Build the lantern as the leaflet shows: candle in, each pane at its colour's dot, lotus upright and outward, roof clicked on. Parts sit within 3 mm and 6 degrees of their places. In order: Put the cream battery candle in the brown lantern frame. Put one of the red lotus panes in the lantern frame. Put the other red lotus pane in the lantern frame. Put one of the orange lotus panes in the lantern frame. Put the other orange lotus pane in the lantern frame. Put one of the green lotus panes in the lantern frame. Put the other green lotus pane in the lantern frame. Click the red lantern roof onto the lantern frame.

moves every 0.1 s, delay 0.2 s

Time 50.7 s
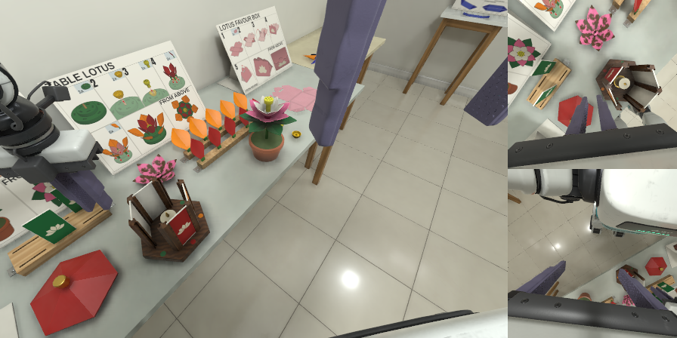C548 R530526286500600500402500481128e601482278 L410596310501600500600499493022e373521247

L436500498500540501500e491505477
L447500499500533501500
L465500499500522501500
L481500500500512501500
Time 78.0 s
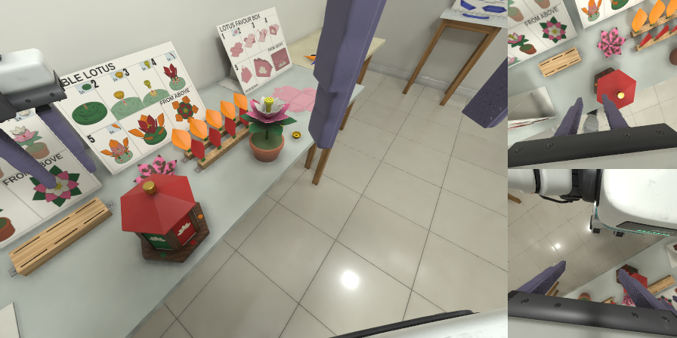C548 R530526286500600500402500481128e601482278 L422568307501600501581499559046e376512248

L500500500
hold
hold
hold
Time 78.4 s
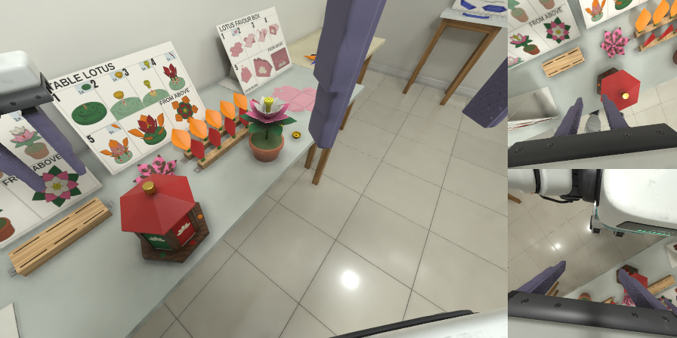C548 R530526286500600500402500481128e601482278 L422568306500600500581500559046e376512248

hold
hold
hold
hold
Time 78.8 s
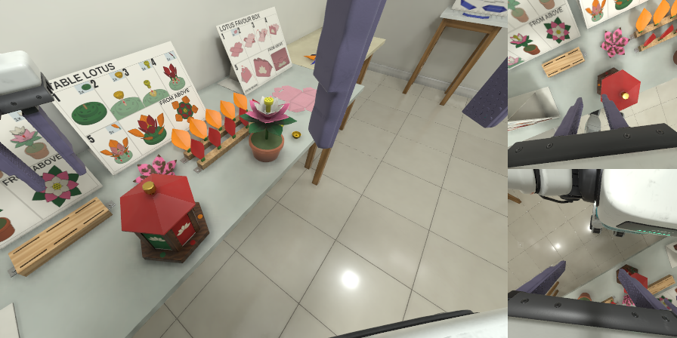C548 R530526286500600500402500481128e601482278 L422568306500600500581500559046e376512248

hold
hold
hold
hold
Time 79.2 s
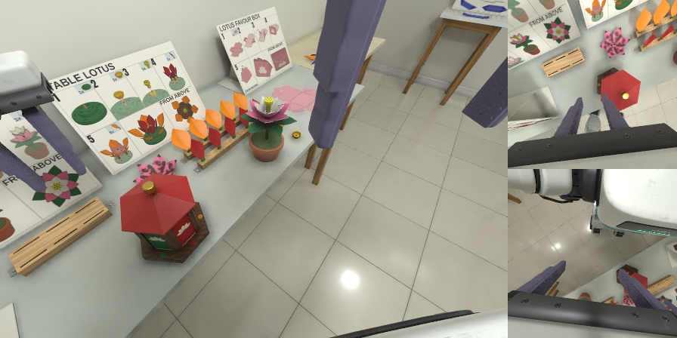C548 R530526286500600500402500481128e601482278 L422568306500600500581500559046e376512248

done
